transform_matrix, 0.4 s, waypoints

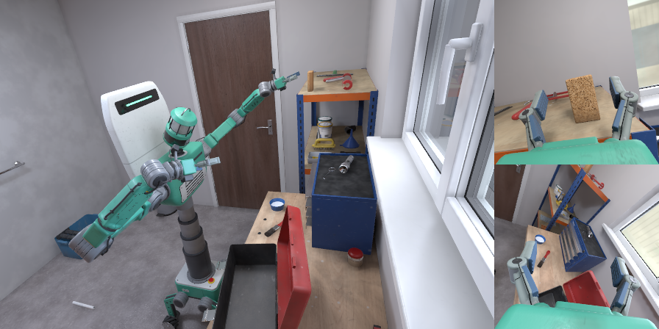R 402 -327 528, 48 85 -23, 83 -35 44, 109. L 627 500 710, 94 -1 34, 0 -100 -2, 95. Base. Camera 857 -1151 950, -31 85 -43, 95 29 -11
right matrix: -0.288 0.830 0.478 0.402 0.400 -0.349 0.847 -0.327 0.870 0.435 -0.232 0.528; gripper: 0.109
left matrix: -0.341 -0.003 0.940 0.627 -0.015 -1.000 -0.008 0.500 0.940 -0.017 0.341 0.710; gripper: 0.095
base: 0.000 0.000 0.000

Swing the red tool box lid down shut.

right matrix: -0.473 0.786 0.398 0.438 0.540 -0.098 0.836 -0.347 0.696 0.610 -0.378 0.511; gripper: 0.096
left matrix: -0.340 -0.005 0.940 0.549 -0.016 -1.000 -0.011 0.502 0.940 -0.019 0.340 0.713
